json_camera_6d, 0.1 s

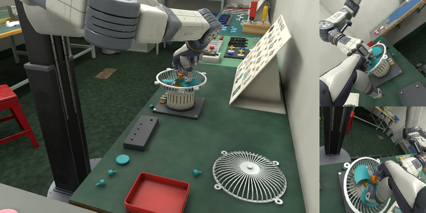R 76 -94 901, 2 88 47, -38 -43 82, 18, tips 17 24 106, 17 71 108, 6 44 74, -10 41 66, -22 40 59. L 102 -130 988, -8 97 21, 28 -18 94, 61, tips 15 6 125, 14 -97 126, 6 -43 74, -10 -41 66, -21 -39 60. Base. Camera 459, 0 -88 -48
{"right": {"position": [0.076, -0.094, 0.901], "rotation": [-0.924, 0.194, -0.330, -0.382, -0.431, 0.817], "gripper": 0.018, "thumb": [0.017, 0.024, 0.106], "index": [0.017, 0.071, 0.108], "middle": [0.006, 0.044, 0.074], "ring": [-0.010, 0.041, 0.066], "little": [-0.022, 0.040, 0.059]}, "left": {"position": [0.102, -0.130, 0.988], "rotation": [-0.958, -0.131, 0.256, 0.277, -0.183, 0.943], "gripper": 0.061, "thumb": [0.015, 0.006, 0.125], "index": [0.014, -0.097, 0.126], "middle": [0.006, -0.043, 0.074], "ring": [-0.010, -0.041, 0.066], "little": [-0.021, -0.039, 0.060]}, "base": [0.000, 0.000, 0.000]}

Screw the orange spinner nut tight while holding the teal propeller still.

{"right": {"position": [0.077, -0.095, 0.904], "rotation": [-0.763, 0.314, -0.565, -0.646, -0.359, 0.673], "gripper": 0.017, "thumb": [0.017, 0.023, 0.107], "index": [0.017, 0.068, 0.107], "middle": [0.006, 0.043, 0.074], "ring": [-0.010, 0.041, 0.066], "little": [-0.022, 0.040, 0.059]}, "left": {"position": [0.102, -0.124, 0.994], "rotation": [-0.957, -0.137, 0.255, 0.280, -0.211, 0.936], "gripper": 0.046, "thumb": [0.015, 0.006, 0.125], "index": [0.016, -0.083, 0.128], "middle": [0.006, -0.044, 0.075], "ring": [-0.010, -0.041, 0.065], "little": [-0.021, -0.039, 0.060]}, "base": [0.000, 0.000, 0.000]}
